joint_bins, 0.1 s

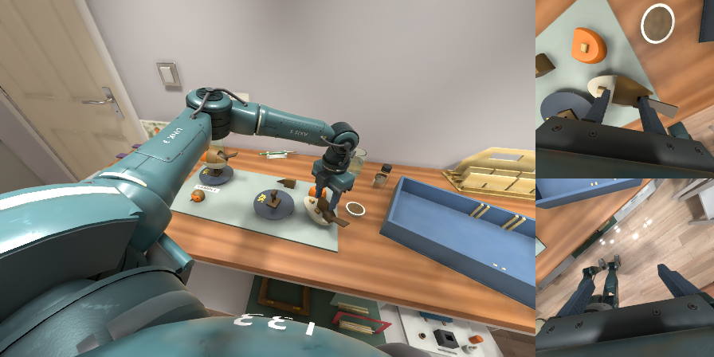R joints -17 119 41 111 -56 98 -142, 354 -325 319, 0 0 -100, 0 -100 0, 110. L joints 99 29 -108 85 -81 76 29, 520 137 93, 1 -1 -100, -42 -91 0, 50. Torso joints 466. Base. Head 36 39. Camera 99 51 490, 63 46 -62, 59 -81 0

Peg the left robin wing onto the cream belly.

128 128 128 128 128 128 128 255 130 129 130 127 130 131 123 130 128 128 128 128 128 128
